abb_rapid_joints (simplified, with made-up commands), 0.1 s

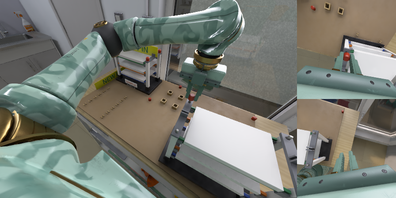R joints 71 74 -31 128 -143 135 149, 402 -352 351, 42 0 -91, 43 -88 19, 15. L joints 105 25 -84 99 143 -123 123, 443 77 293, 0 0 -100, 8 -100 0, 20. Torso joints 370. Base. Head 34 45. Camera 122 46 559, 58 40 -71, 57 -82 0
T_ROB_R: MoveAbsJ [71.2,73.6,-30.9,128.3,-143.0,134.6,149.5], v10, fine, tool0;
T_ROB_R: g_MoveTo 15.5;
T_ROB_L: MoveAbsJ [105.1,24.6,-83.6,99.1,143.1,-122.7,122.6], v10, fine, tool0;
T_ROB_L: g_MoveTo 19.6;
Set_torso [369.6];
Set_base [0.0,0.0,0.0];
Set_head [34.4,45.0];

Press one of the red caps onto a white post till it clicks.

T_ROB_L: MoveAbsJ [104.3,24.9,-83.6,99.5,142.2,-122.2,122.4], v40, fine, tool0;
T_ROB_L: g_MoveTo 0.1;
